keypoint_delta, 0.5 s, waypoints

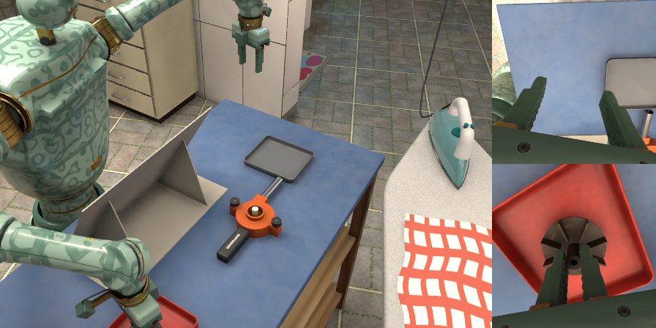R -209 847 477, 1 100 -1, -67 1 74, 15. L 13 667 1224, 1 100 1, 68 0 -73, 60. Base. Camera 1722, 0 66 76, 100 0 0

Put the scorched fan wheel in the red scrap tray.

R499523501491499510511499488 L500500500 B500500500
